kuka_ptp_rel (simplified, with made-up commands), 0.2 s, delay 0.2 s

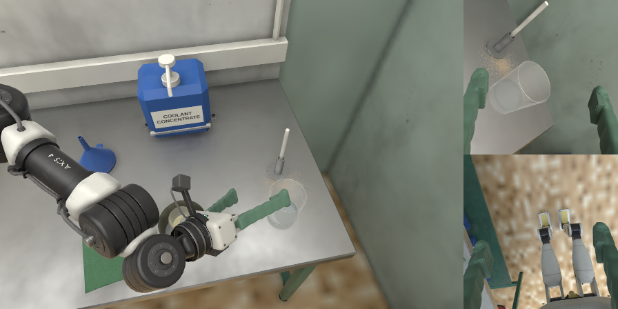R joints 162 -8 -97 87 -78 45 -172, 427 77 398, 0 0 -100, 0 -100 0, 124. L joints 71 75 -64 127 -22 -81 -22, 599 532 195, 77 51 -40, 63 -48 61, 124. Torso joints 467. Camera 501 270 717, 11 59 -80, 98 -19 -1

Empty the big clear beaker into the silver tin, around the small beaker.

R: PTP_REL {A1 0.01, A2 -0.08, A3 -0.08, A4 -0.16, A5 -0.01, A6 0.06, A7 -0.12}
L: PTP_REL {A1 -8.76, A2 -3.25, A3 9.37, A4 -1.54, A5 3.99, A6 -2.63, A7 -10.06}
